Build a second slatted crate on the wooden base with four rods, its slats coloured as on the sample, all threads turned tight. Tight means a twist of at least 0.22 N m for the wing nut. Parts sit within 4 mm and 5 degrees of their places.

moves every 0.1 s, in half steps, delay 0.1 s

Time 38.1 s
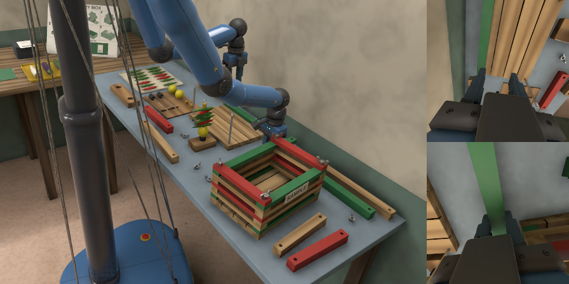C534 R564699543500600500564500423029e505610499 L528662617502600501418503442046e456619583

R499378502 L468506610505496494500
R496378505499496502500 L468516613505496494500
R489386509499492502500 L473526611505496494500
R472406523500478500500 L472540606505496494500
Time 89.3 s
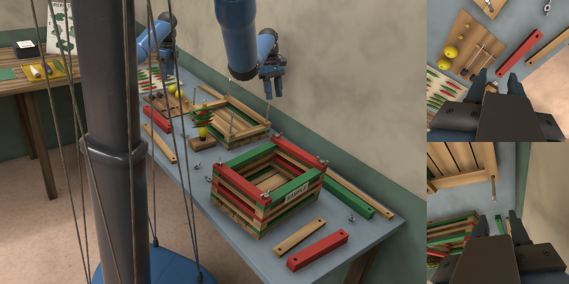C534 R569661582522592469582500557042e528607525 L458662618500600500457500410042e424619548

R505500488500502500500
R513502466500504500500
R525506440500508500500
R534508418503512500500
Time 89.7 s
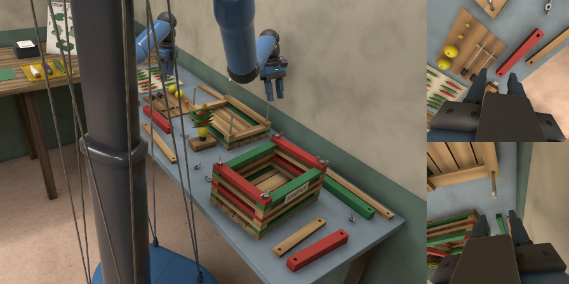C534 R570662577521592468584500555042e528609523 L458662619500600500457500410042e424619548

R540508399503516500500
R544508385503518500500
R544508379503520500500
R541504379503522500500
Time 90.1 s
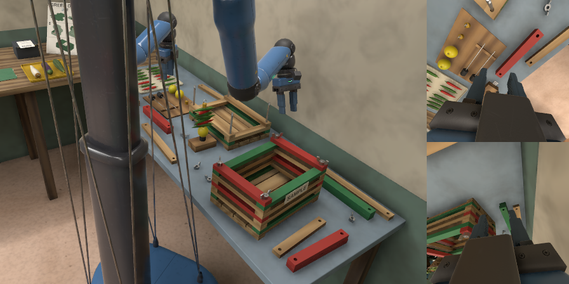C534 R580664554517593468590499544042e528616508 L458662619500600500457500410042e424619548

R538500380503522500500
R535498377506524500500
R532496377507526501500
R529492377508528499500
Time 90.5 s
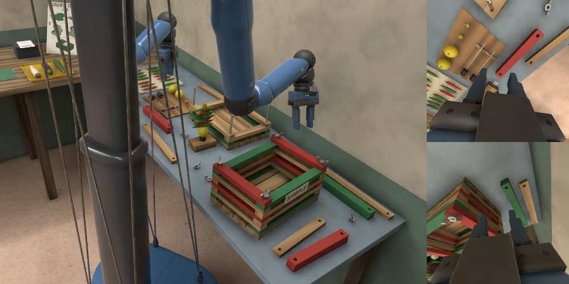C534 R588664527510595470596498527042e525621492 L458662619500600500457500410042e424619548

R524490375510530498500
R518490375511532496500
R514490377514536496500
R510492376514538496500
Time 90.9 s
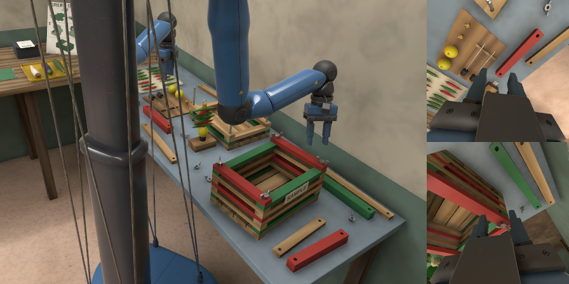C534 R593662499505597477600495503042e519623482 L458662619500600500457500410042e424619548

R504504376514540496500
R498518380512542495500
R493534383512544495500
R488548386511546496500
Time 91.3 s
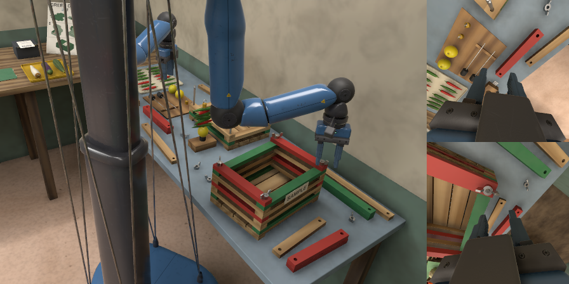C534 R593664472503599488595494471042e514623478 L458662619500600500457500410042e424619548

R484560391508548497500
R480570395508548497500
R480576398508546499500
R480578404507544501500
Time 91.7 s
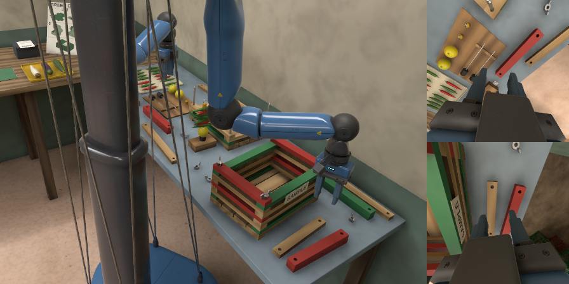C534 R589678448501600495579496439042e513623476 L458662619500600500457500410042e424619548

R484574417506540500500
R490566433503534500500
R494550455500526500500
R497532476500516500500
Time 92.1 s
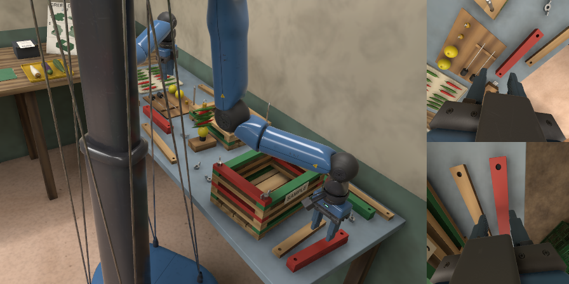C534 R586694431500600500558500419042e518623472 L458662618500600500457500410042e424619548

R499514489
R501504496
hold
hold
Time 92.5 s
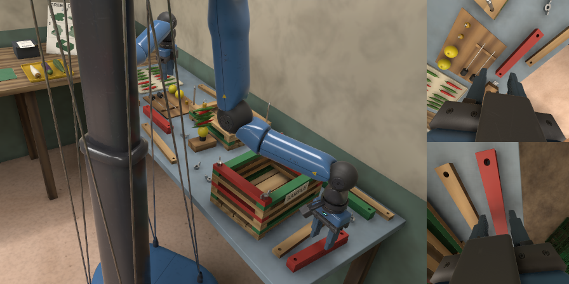C534 R586697429500600500555500416042e519623471 L458662619500600500457500410042e424619548

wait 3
R500500500
hold
hold
R500506500
R500514500
R500524500
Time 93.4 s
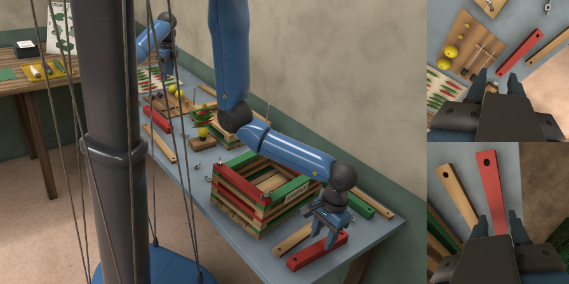C534 R586697429500600500555500416042e520623471 L458662619500600500457500410042e424619548

R500532500
R498526499
R500516497500500500460
R500510500500500500460
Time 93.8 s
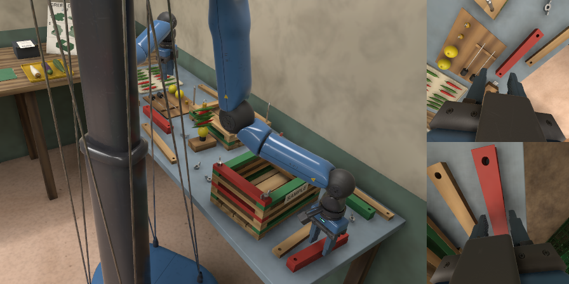C534 R586703429500600500555500416042e521622470 L458662619500600500457500410042e424619548

R500504500500500500460
hold
R500500500500500500466
hold
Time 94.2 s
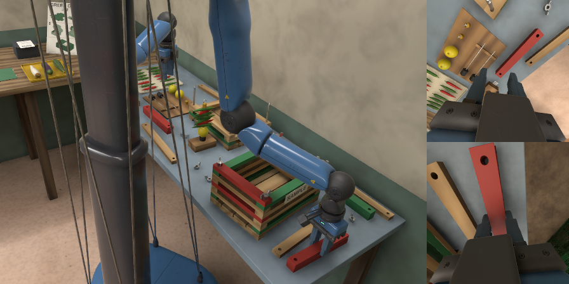C534 R586705429500600500555500416029e521622470 L458662619500600500457500410042e424619548

hold
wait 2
R503488508 L494512495500506500500
R507474517 L486530488500514500500
R512454532 L476556479500526500500
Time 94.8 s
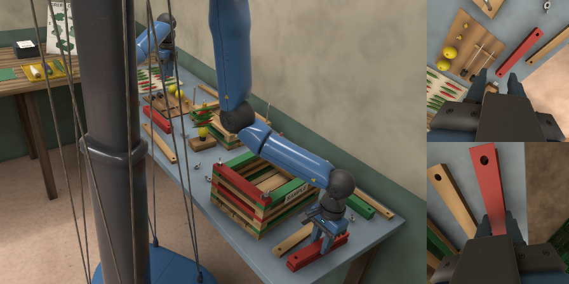C534 R586703430500600500555500416029e521622470 L457664618500600500454500411042e424620547

R516434548 L467578471500538500500
R519420564 L460596463500544500500
R522414575 L460602463500544500500
R523416583 L467590471500536500500
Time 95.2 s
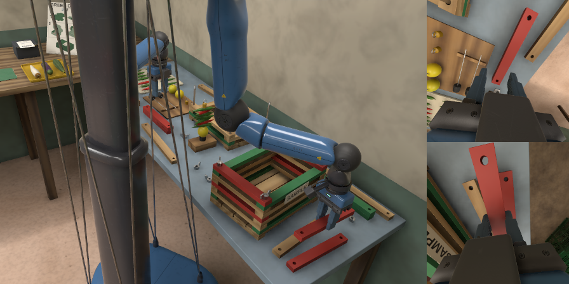C534 R590688442500600499555499416029e517623473 L450683611500600500430500428042e419622539

R525418588502498501500 L477570480500526500500
R522422591 L489546488501514498500
R518426592 L497524495
R505436595503498500500 L498510499
